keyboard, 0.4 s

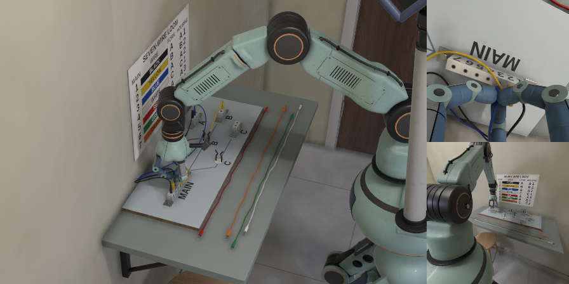R -89 1191 1382, 1 100 0, -46 0 -89, 2, tips 0 -10 133, 7 4 131, -8 5 133. Base. Camera 1254, 1 61 79, 100 -2 0

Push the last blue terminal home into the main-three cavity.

> f4 s2 x2
